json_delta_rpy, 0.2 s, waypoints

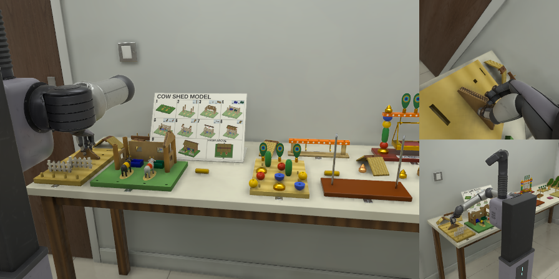R 537 122 829, 1 0 -100, 100 0 1, 8, tips 13 29 105, 20 50 105, 5 49 106, -8 34 53. Base. Camera -631 -636 1296, 93 20 -32, 20 -98 -3

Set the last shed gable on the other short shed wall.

{"arm": {"position": {"x": 0.0, "y": 0.1, "z": -0.1}, "grip": 0.00, "thumb": {"thumb_x": 0.9, "thumb_y": 6.5, "thumb_z": -2.1}, "index": {"index_x": -0.5, "index_y": -2.0, "index_z": -0.7}, "middle": {"middle_x": -0.2, "middle_y": -4.0, "middle_z": -1.6}, "ring": {"ring_x": 0.0, "ring_y": 0.0, "ring_z": -2.2}}}
